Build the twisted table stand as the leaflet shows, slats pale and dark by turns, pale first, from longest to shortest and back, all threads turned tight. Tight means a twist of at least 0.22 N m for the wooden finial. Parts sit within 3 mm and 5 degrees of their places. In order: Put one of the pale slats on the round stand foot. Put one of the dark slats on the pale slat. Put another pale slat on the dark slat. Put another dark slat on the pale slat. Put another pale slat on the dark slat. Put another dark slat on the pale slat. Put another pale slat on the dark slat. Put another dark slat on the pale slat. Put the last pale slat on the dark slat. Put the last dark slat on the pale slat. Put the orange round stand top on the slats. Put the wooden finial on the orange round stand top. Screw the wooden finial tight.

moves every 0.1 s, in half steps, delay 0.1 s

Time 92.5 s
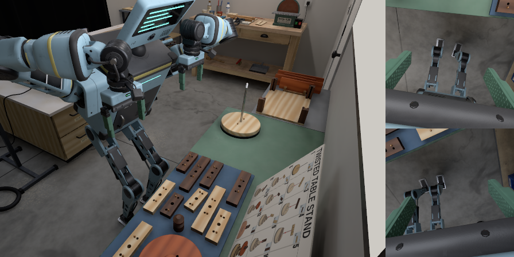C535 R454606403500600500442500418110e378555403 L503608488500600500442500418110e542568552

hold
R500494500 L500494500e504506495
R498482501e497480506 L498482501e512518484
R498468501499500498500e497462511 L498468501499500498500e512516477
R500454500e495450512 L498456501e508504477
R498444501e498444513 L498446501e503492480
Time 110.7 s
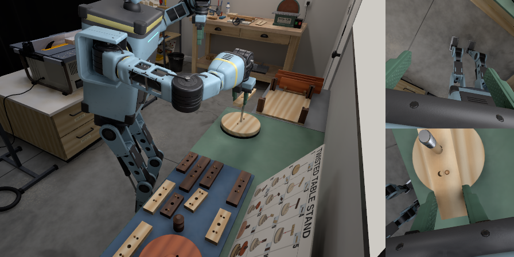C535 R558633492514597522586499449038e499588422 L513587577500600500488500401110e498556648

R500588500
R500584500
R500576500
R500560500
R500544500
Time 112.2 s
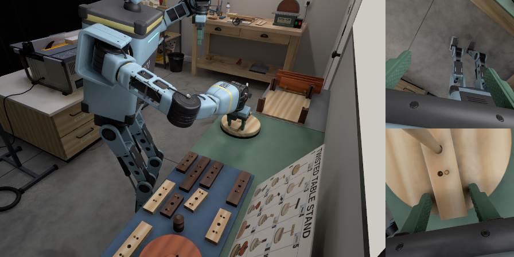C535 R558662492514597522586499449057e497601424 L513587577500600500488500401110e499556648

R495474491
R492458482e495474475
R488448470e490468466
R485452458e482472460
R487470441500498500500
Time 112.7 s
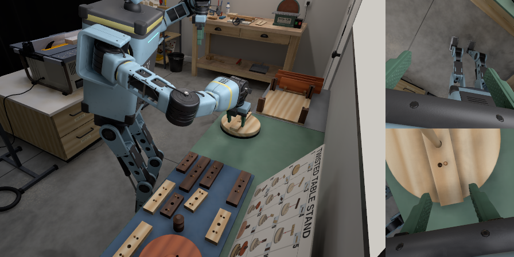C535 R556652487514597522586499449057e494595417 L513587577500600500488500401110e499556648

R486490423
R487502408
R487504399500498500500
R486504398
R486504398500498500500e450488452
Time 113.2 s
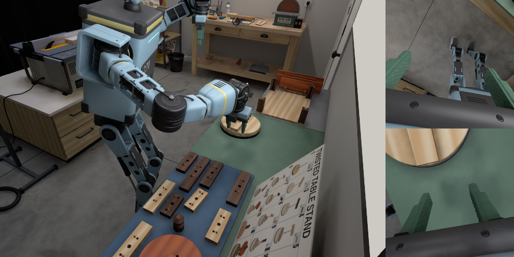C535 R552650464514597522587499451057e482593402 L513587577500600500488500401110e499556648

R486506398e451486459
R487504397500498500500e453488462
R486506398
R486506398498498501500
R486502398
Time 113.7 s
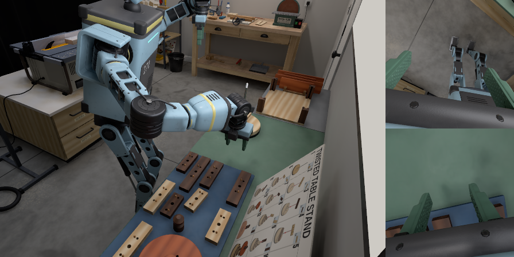C535 R549652436513597523588499452057e469590392 L513587577500600500488500401110e499556648

R486504398500498500500
R486506398500498500500
R486504398
R486504398498498501500e481490490
R486504402e487490494
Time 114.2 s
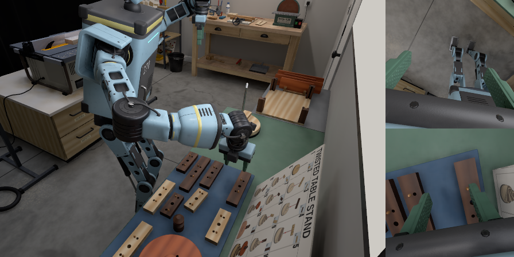C535 R545653408513597523589499454057e461589388 L513587577500600500488500401110e499556648

R487504413500498500500e493494495
R489506432
R494502453
R498498471
R498502488
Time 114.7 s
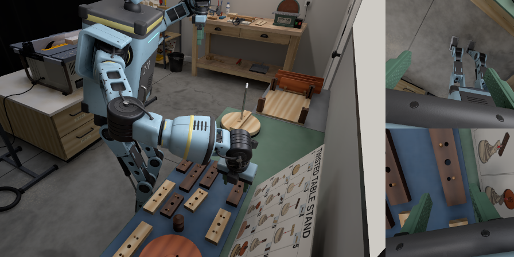C535 R542654389512597523589500455057e460588387 L513587577500600500488500401110e499556648

hold
hold
hold
R503516501
R503534501
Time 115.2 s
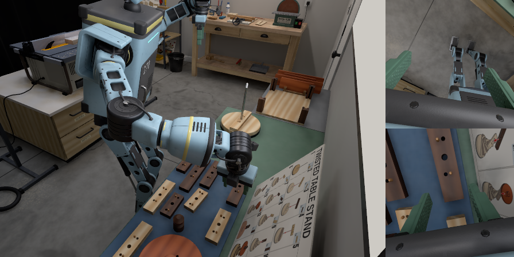C535 R542655389512597523589500455057e460589388 L513587577500600500488500401110e499556648

R501548502
R501550502
R500544500
R500534500
R500520500
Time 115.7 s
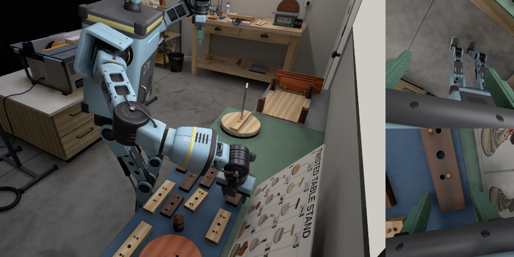C535 R543667389512597523589500455057e462594390 L513587577500600500488500401110e499556648

hold
hold
R500500500500500500460
R500500500500500500460
R500500500500500500460
R500500500500500500460
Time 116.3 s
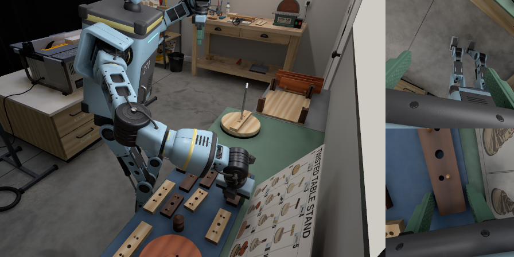C535 R543668389512597523589500455039e463594390 L513587577500600500488500401110e499556648

hold
hold
R500480500
R501458502
R504434507
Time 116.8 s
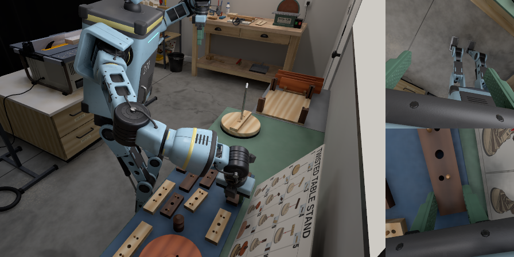C535 R543664389512597523589500455038e462592389 L513587577500600500488500401110e499556648

R506426519500498500500
R515430542500496500500e505472497
R525444564501494502500e519478505
R533452582501494502500
R533460591500494500500
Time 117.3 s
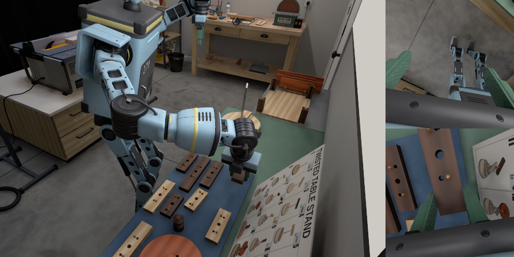C535 R547647402511597523591500458038e464587389 L513587577500600500488500401110e499556648

R535458595500494500500
R535456595502494499500
R535458595502492499500
R535458595500492500500e550484531
R536458597500494500500e556482537
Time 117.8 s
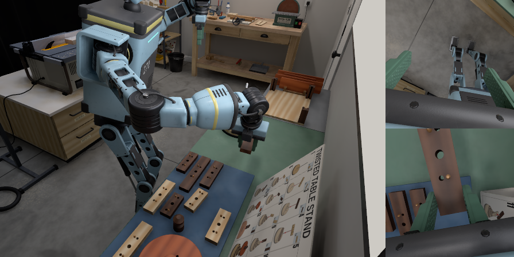C535 R557635428510597523593499464038e476584396 L513587577500600500488500401110e499556648

R536458597502494499500e556484542
R535460595502494499500
R536458592500494500500
R535458595500492500500
R535458595500492500500
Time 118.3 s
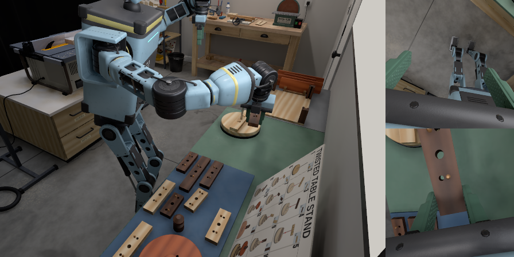C535 R566624453508597524595499470038e491580409 L513587577500600500488500401110e498556648

R535458595500494500500
R535458595502494499500e550472573
R535458595502494499500e546468577
R536458592499494498500e543470584
R532464585499494498500e538474584
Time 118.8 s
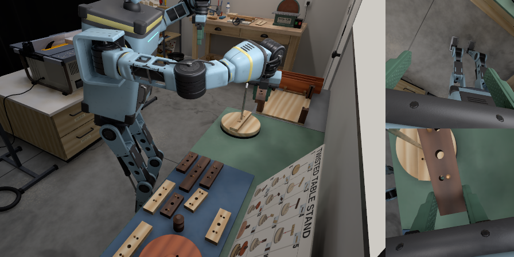C535 R576613479507597524597499475038e505573430 L513587577500600500488500401110e498556648

R526468575500494500500e528476578
R520474555502496499500
R514484536
R507492517
hold
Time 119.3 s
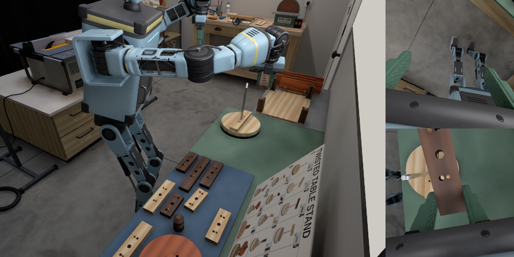C535 R580607492506597525598499478038e509569444 L513587577500600500488500401110e498556648

hold
R500500500500498500500
R500500500
hold
R497500499
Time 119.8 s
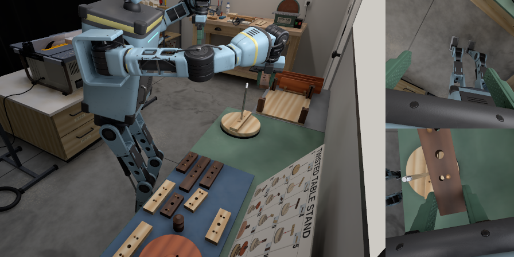C535 R581607492506597525598499479038e509569445 L513587577500600500488500401110e498556648

R481500499
R461500497497502499500
R441498494496502498500
R429498497496500498500
R436502497496500498500e479500447
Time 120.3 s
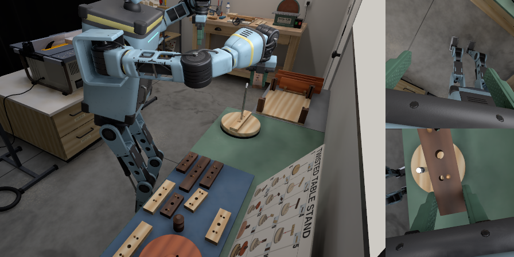C535 R569607492509597522598496478038e505571432 L513587577500600500488500401110e498556648

R453504499497500499500
R477508499
R493514499498500501500
R497516499
R500514500
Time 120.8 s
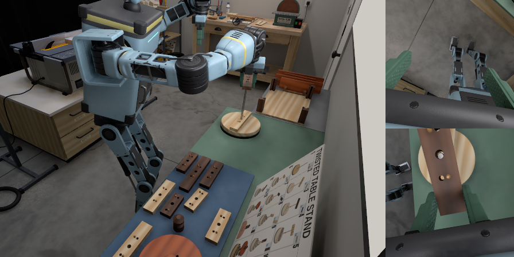C535 R563610491509598520597495478038e503572427 L513587577500600500488500401110e498556648

R500508500
hold
R500500500
hold
R500502500
R498510501
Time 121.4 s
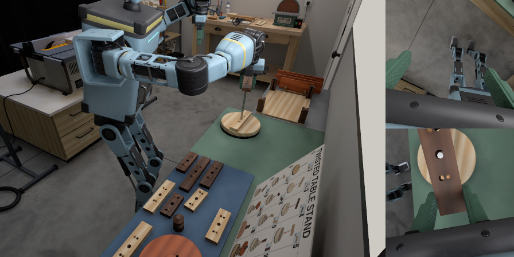C535 R563611491509598520597495478038e503573427 L513587577500600500488500401110e498556648

R499520503
R501530502503500501500
R500536500505500502500
R500540500506500503500
R502540499506500503500
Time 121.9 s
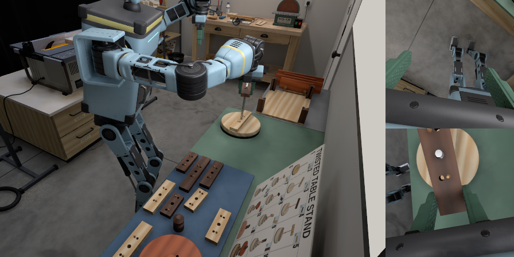C535 R562619491508597523598497478038e503578426 L513587577500600500488500401110e498556648

R502552499
R502566499
R500582500e497536499
R500594500e496540500
R500596500e496544505
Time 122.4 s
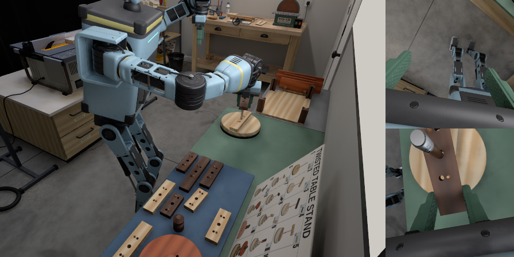C535 R563639491507597524598499478038e502587426 L513587577500600500488500401110e499556648

R500586500e495540507
R499570498
R499552498
R500536500
R500524500
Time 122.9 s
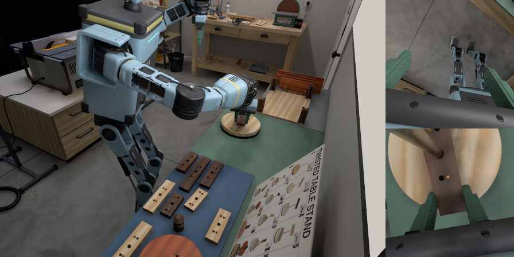C535 R563656491507597524598499478038e500596427 L513587577500600500488500401110e499556648

R500514500
hold
hold
R500500500501500502519
hold
hold
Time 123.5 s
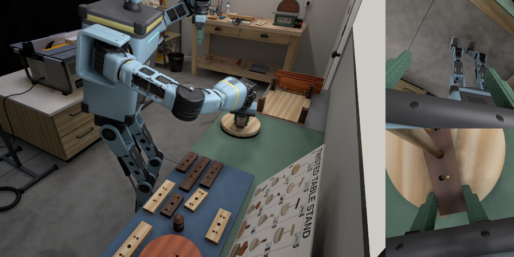C535 R563658491506597525598500478048e500597428 L513587577500600500488500401110e499556648

hold
R500496500
R499482494
R497464483
R491448473
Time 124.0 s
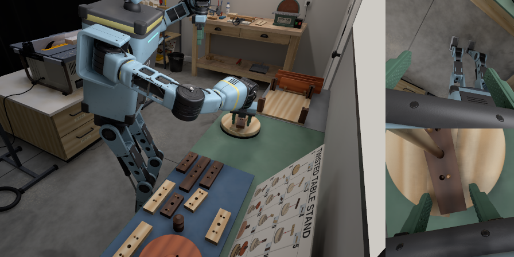C535 R563655490506597525598499478057e500595426 L513587577500600500488500401110e499556648

R482448464
R468464452500502500500
R456484438500504500497e458486434
R442500427498504501500e446490425
R434504420500504500500e433494423
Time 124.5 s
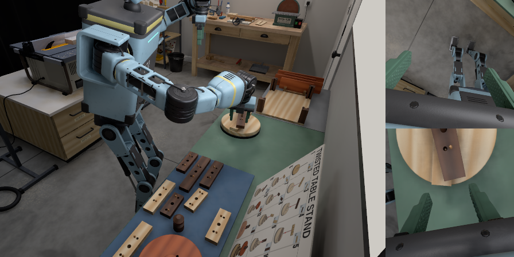C535 R555646477507597525597499476054e491590410 L513587577500600500488500401110e498556648

R429508416501506502500
R431504415500506500500
R432508417499504503500
R432508417501504502497
R432508417500506500500
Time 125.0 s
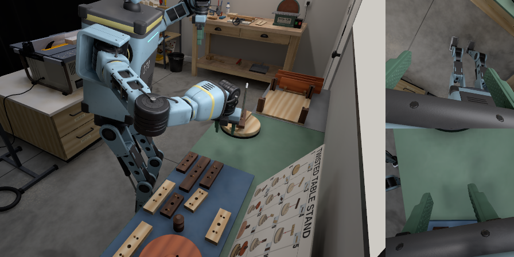C535 R536648455508597524596499472054e468589392 L513587577500600500488500401110e498556648

R429508416500506500500
R429506416500506500500
R432506417
R432506417499504503500
R432506417499506503500
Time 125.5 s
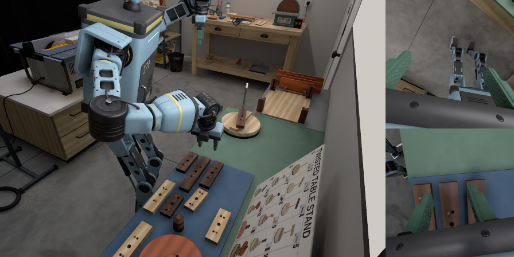C535 R517650432510597524594499467051e442583382 L513587577500600500488500401110e498556648

R432506417500506500500
R429508416500506500497
R429506416500506500500
R431506415
R432506417500504500500e432472509
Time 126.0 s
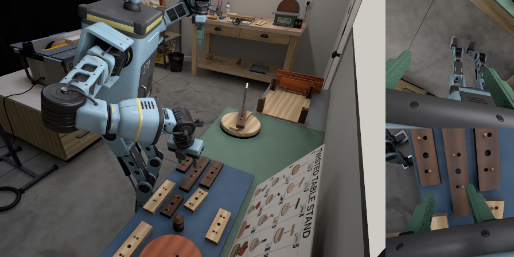C535 R499652409511597524592499462048e419573380 L513587577500600500488500401110e498556648

R432508417498506501500e431476512
R432506417500506500500
R431504415501506502497
R434508425499506503500
R445506435
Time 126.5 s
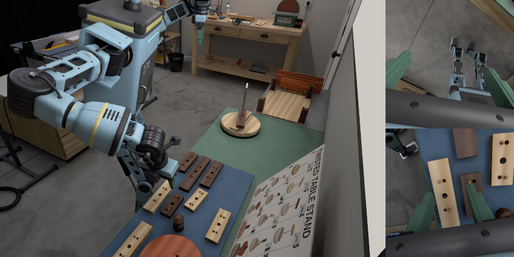C535 R480654386511597524590500457045e404567384 L513587577500600500488500401110e498556648

R461504451500504500500
R474504466
R487502485
hold
R500500500
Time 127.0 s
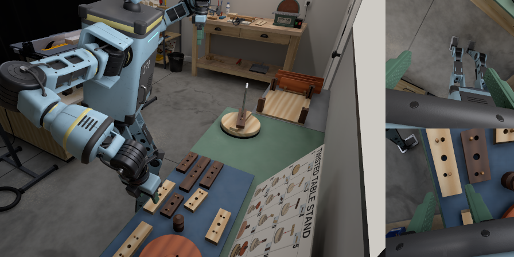C535 R472654377512596524589500455045e400565385 L513587577500600500488500401110e498556648

hold
R500502500
R500516500
R501532502
R501546502
R502550499
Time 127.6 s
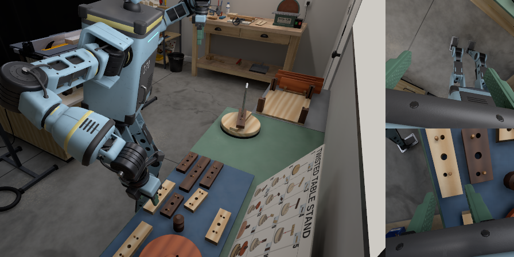C535 R472659377511597523589500455045e403567384 L513587577500600500488500401110e498556648

R500544500
R500534500
R500518500
hold
R500500500
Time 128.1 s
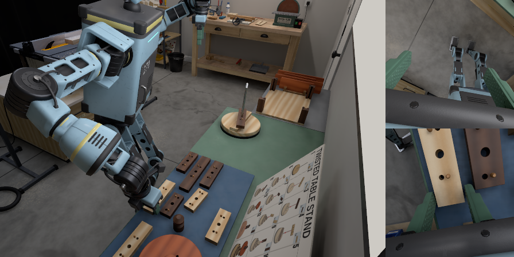C535 R473668377511597524589500455045e407569383 L513587577500600500488500401110e498556648

R500500500500500500460
R500502500500500500460
R500502500500500500461
hold
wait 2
R500482500
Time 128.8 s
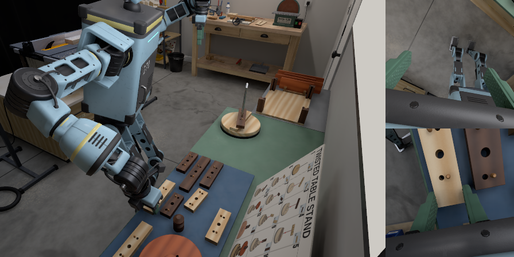C535 R472668377511596524589500455038e407569383 L513587577500600500488500401110e498556648

R500460500
R504438507
R509430516500498500500e469490511
R522436536500496500500e485494506
R535450554500492500500e500498500
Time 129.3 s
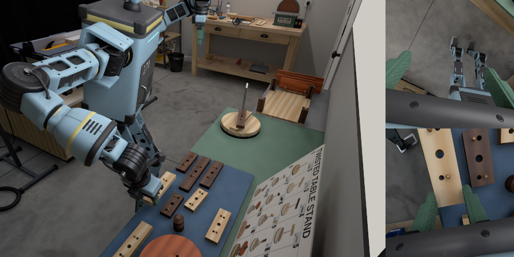C535 R474654379512597523590500456038e401566385 L513587577500600500488500401110e499556648

R543462572500490500500e513506495
R552464583502490499500
R554470587503488501500
R554468587500488500500
R554468587500488500500
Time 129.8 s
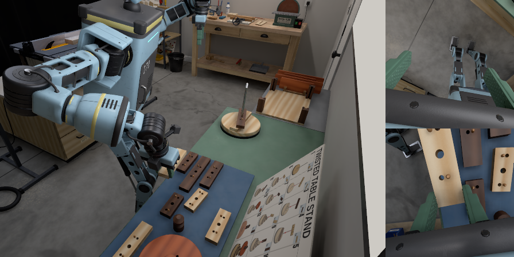C535 R486644400509597524594500465038e409569382 L513587577500600500488500401110e498556648

R553468589502488499500
R555468588502488499500
R554468587500488500500
R554468587500488500500
R552468588502488499500
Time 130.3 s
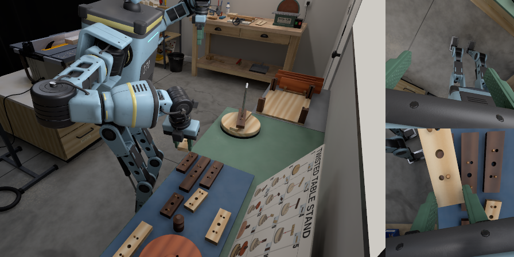C535 R501635424507597524597499475038e429576380 L513587577500600500488500401110e498556648

R554468587502488499500
R554468587500488500500e603518515
R554468587500490500500
R554466587502490499500
R554468587502488499500
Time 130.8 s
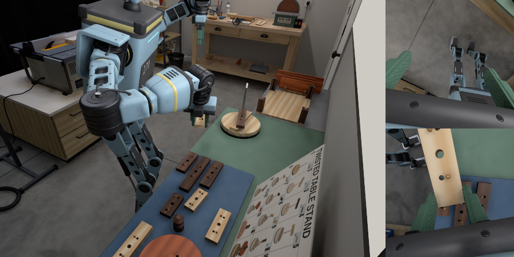C535 R515627447504597525599499486038e456581385 L513587577500600500488500401110e498556648

R552468588500488500500
R552468588500488500500
R554466587500488500500e593490558
R554466587502488499500e587484564
R551468586502490499500
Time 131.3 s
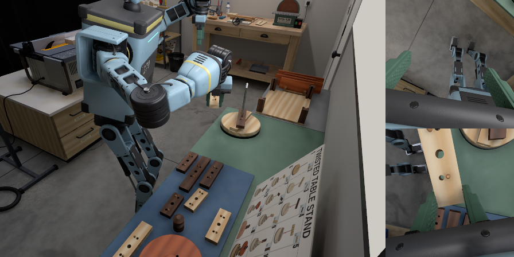C535 R529618471501597525600499497038e483580400 L513587577500600500488500401110e499556648

R551468586500490500500
R553468585500488500500
R547472579502488499500
R540476567501492497500
R528482546499494498500
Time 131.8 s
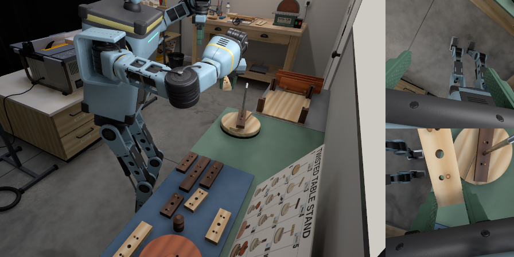C535 R543610493498597525600500507038e500577421 L513587577500600500488500401110e499556648

R520488530
R509494516502498499500
hold
hold
hold
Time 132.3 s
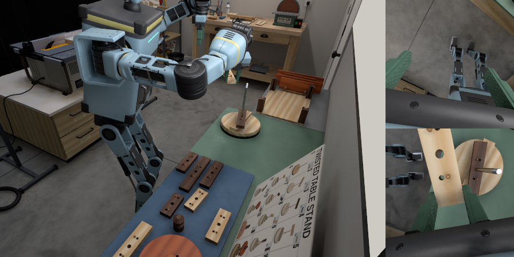C535 R546607499498597525599499510038e502575425 L513587577500600500488500401110e499556648

R517500493
R533500486497500499500e505488509
R553500479496500498500
R566500474497500495500
R568500473497500495500
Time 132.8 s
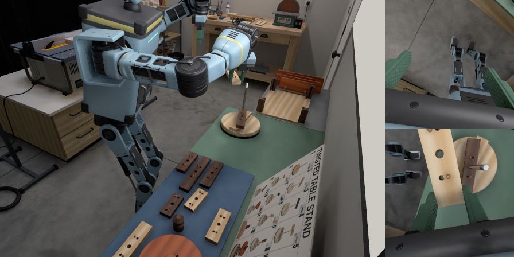C535 R555607496499597524599498510038e504574429 L513587577500600500488500401110e499556648

R560500475
R543504483496500498500
R528508489
R513510495
R503514498
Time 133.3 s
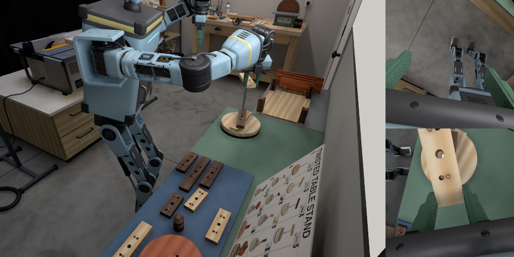C535 R567608491501598521599497510038e506573434 L513587577500600500488500401110e499556648

R500514500
R500512500
hold
hold
R500500500
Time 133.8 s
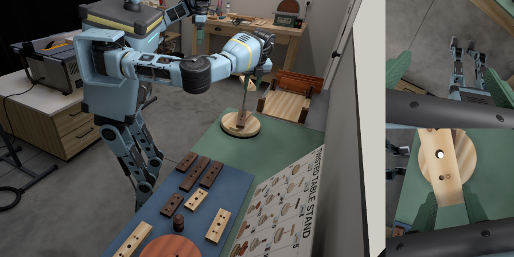C535 R567611491501598521599496510038e506574433 L513587577500600500488500401110e499556648

hold
R500502500
R498510501
R498522501
R500530500
R500534500504500502500
R500536500506500506500e499514498
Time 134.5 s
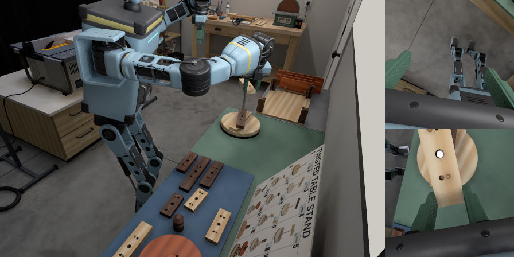C535 R567616491501598522599497510038e506578433 L513587577500600500488500401110e499556648

R502538499506500506500
R502546499
R500558500
R500576500
R500586500
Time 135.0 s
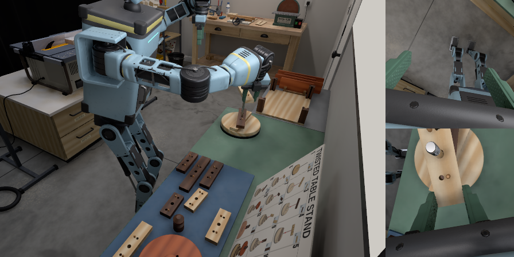C535 R567629491498597525599499510038e505585433 L513587577500600500488500401110e499556648

R500588500
R500580500
R500562500
R500544500e498514505
R502532499
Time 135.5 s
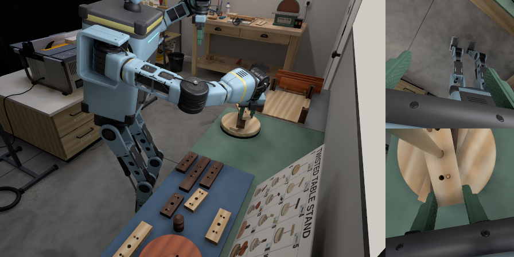C535 R567650491498597525599500510038e504594434 L513587577500600500488500401110e499556648

R500522500
R500514500
hold
hold
R499502498500500500519
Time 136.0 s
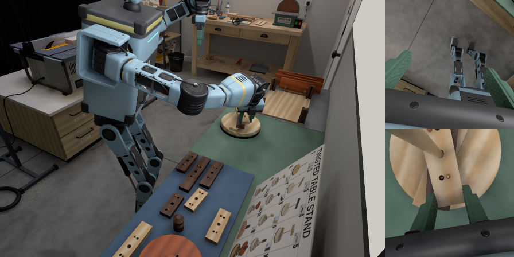C535 R567654491498597525599499510038e504595435 L513587577500600500488500401110e498556648

hold
hold
hold
R501488497
R503470489
